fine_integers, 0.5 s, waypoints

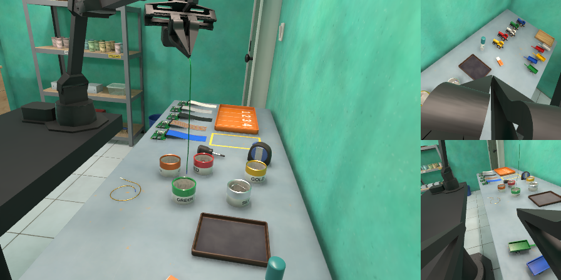R 307 -283 221, 14 95 -29, 99 -12 9, 66. L 528 139 350, 31 -63 -71, -90 -44 0, 1. Camera 624 -410 407, -6 91 -40, 99 10 7
30684,-28301,22099,-15023,-14175,-12037,6600,52802,13881,35042,21937,-13611,9051,88

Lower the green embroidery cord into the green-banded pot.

30670,-28292,22113,-15029,-14172,-12056,6600,52781,13880,35029,21947,-13615,9030,26
